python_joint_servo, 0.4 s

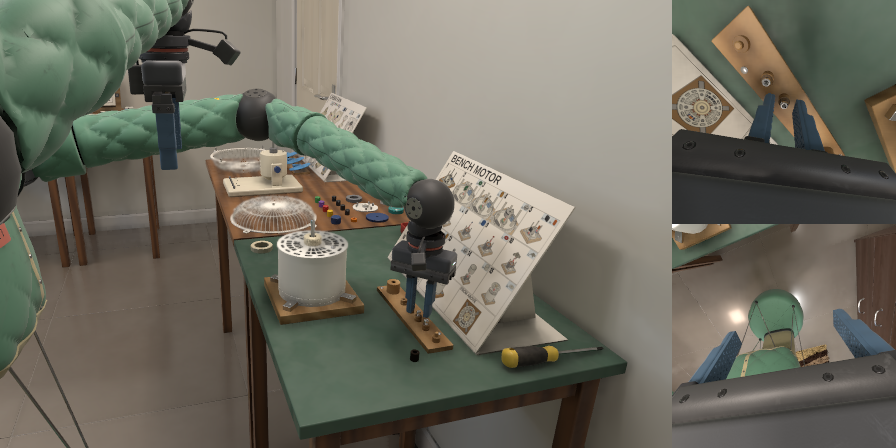R joints 127 54 -86 132 -51 100 -98, 453 -184 369, 0 0 -100, 0 -100 0, 110. L joints 99 11 -106 75 102 -79 -70, 875 -113 38, 0 0 -100, -74 67 0, 23. Torso joints 516. Camera 511 -947 540, 21 91 -35, 98 -22 3
right.servo_j([2.222, 0.946, -1.509, 2.306, -0.893, 1.737, -1.712])
right.gripper.move(0.110)
left.servo_j([1.731, 0.185, -1.845, 1.309, 1.783, -1.376, -1.228])
left.gripper.move(0.023)
torso.move(0.516)

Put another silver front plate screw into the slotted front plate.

left.servo_j([1.731, 0.185, -1.845, 1.310, 1.784, -1.376, -1.228])
left.gripper.move(0.000)
